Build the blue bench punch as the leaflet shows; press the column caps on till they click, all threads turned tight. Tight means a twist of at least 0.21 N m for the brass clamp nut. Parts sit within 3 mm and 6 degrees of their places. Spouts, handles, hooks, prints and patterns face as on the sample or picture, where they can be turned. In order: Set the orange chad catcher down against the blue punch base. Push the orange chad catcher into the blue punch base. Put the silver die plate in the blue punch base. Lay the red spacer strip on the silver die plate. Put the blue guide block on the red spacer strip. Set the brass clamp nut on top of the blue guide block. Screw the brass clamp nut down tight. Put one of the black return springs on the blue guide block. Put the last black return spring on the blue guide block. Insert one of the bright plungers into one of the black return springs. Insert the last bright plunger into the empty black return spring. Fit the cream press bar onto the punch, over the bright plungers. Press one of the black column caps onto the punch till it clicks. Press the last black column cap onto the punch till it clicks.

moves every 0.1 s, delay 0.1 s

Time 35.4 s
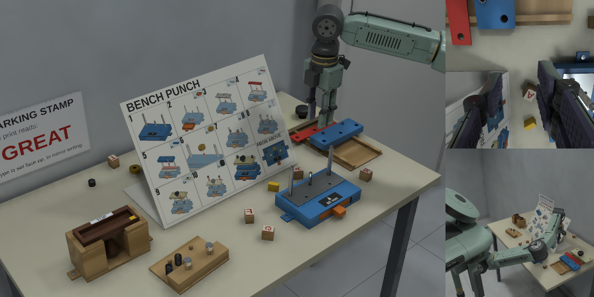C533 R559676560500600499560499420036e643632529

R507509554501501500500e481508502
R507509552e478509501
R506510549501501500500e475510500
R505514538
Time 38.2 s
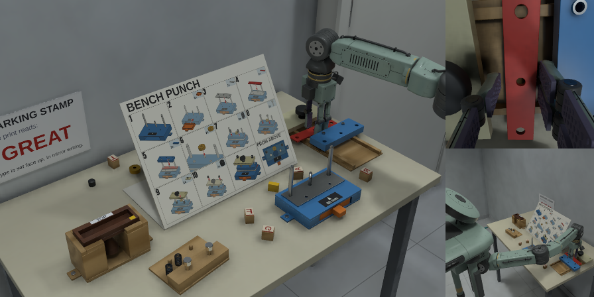C533 R563703591500600500558500418039e631648532

hold
hold
R500500500
hold
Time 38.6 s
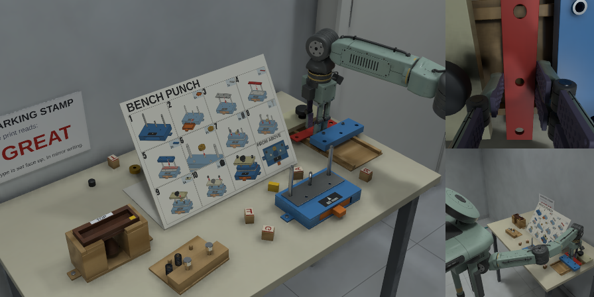C533 R563703591500600500558500418032e631648532

hold
hold
hold
hold
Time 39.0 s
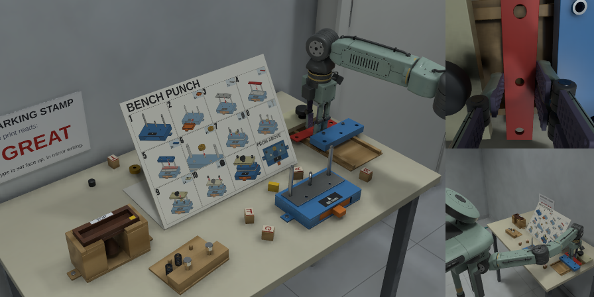C533 R563703591500600500558500418031e631648532

hold
R500493500
R500484500
R500473500
R500467499
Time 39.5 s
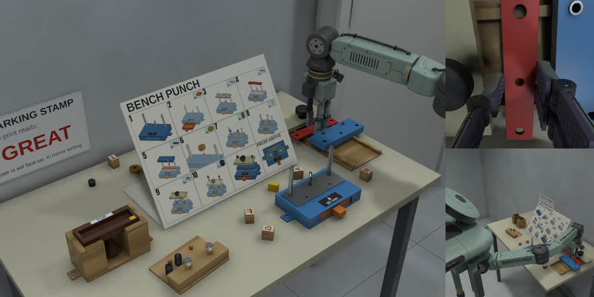C533 R563701591500600500558500418031e631647532

R499459497
R499454492e496475494
R496460479500499500500
R494473465
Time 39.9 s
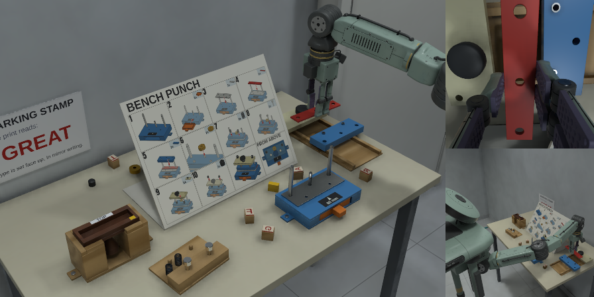C533 R563684590500600500558500418031e629639530

R491485452500499500500
R491492445e524490499
R491496442499499500500e520490498
R490496442498498500500e513492498
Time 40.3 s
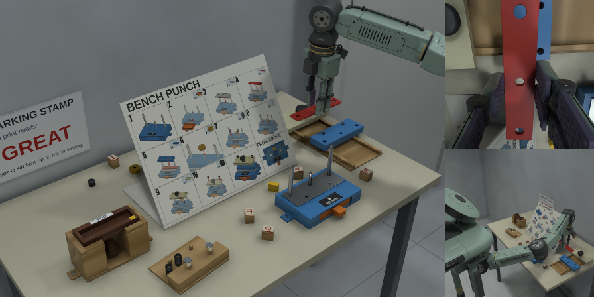C533 R560677572500600502559501419031e638634529

R489496441e509493498
R490496442499499500500e505493498
R490496441499499500500e502492497
R490495442e498492497
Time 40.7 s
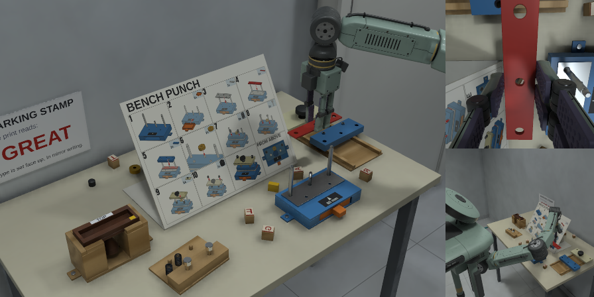C533 R556675549500600501560501420031e642630528

R490496446499499500500e495492497
R491497451e493494498
R493501466499499500500e494497499
R496505481e497500500
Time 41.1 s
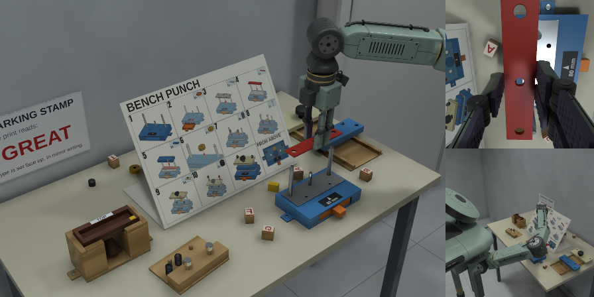C533 R552673527500600501561501421031e641627527

R499506493
R500503498
R500500500
hold
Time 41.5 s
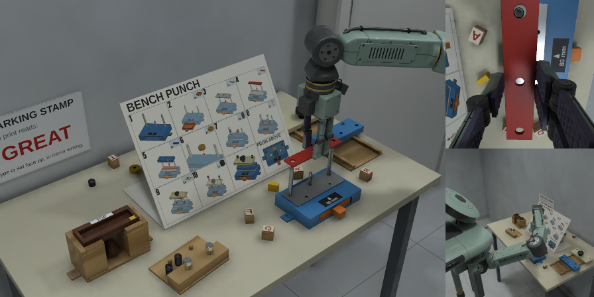C533 R551675522500600500562500421031e640627527

R500501500
R500505500
R500510500
R500511500
R500509500
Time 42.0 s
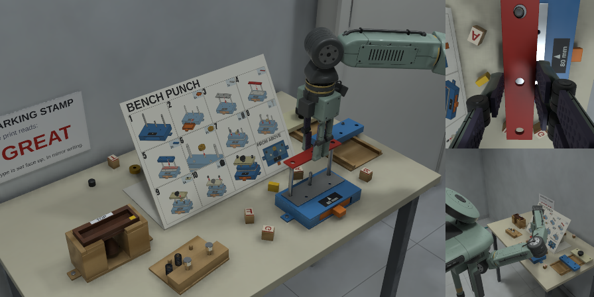C533 R551677522500600500562500421031e640628527

R500506500
R500505500
hold
hold
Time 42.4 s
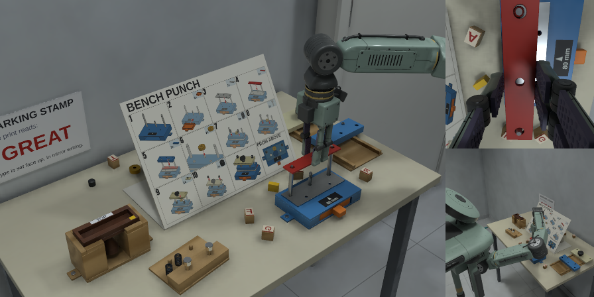C533 R551679522500600500562500421031e640629528

R500500500
R500499501
hold
R500500500
R500501500
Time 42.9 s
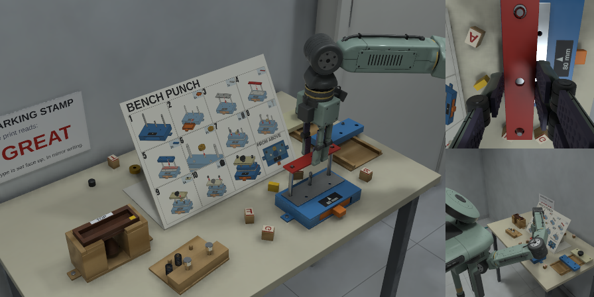C533 R551679523500600500562500421031e640629528

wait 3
R499501500
hold
R499501499
hold
hold
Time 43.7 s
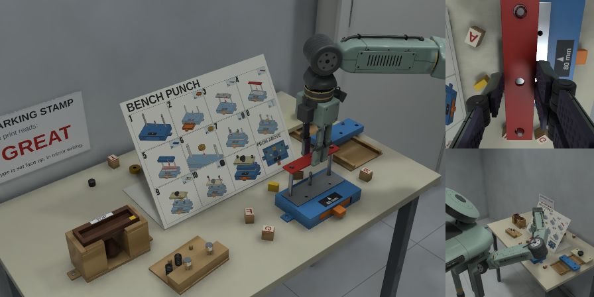C533 R551680523500600500562500421031e640630528

R501500499
R502500500
hold
hold
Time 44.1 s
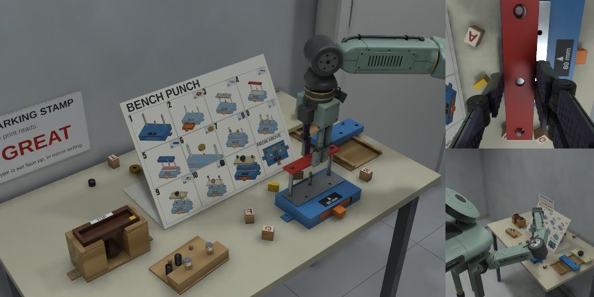C533 R551680522500600501562500421031e641630528

R500500500
R499501500
hold
hold
